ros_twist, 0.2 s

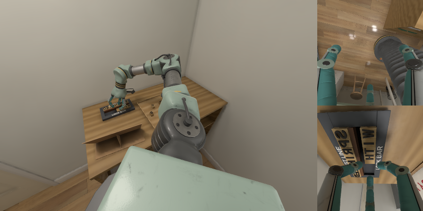R 464 -513 913, 27 22 -94, -27 95 14, 40, tips 0 -29 147, 24 15 146, -23 13 146. L 423 161 1088, 0 0 -100, 0 -100 0, 142, tips 0 82 147, 71 -41 147, -71 -41 147. Base. Head -74 43. Camera 49 -81 1412, 20 -70 -68, -96 -27 0

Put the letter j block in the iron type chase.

right_twist: {linear: {x: -0.171, y: -0.104, z: 0.021}, angular: {x: -0.02, y: 0.17, z: -0.96}}
right_gripper: {position: 0.040}
right_thumb: {thumb_x: 0.000, thumb_y: 0.000, thumb_z: 0.000}
right_index: {index_x: 0.000, index_y: 0.000, index_z: 0.000}
right_middle: {middle_x: 0.000, middle_y: 0.000, middle_z: 0.000}
left_twist: {linear: {x: 0.000, y: 0.000, z: 0.000}, angular: {x: 0.00, y: 0.00, z: 0.00}}
left_gripper: {position: 0.142}
left_thumb: {thumb_x: 0.000, thumb_y: 0.000, thumb_z: 0.000}
left_index: {index_x: 0.000, index_y: 0.000, index_z: 0.000}
left_middle: {middle_x: 0.000, middle_y: 0.000, middle_z: 0.000}
cmd_vel: {linear: {x: 0.000, y: 0.000}, angular: {z: 0.00}}
head: {pan: 0.00, tilt: 0.00}
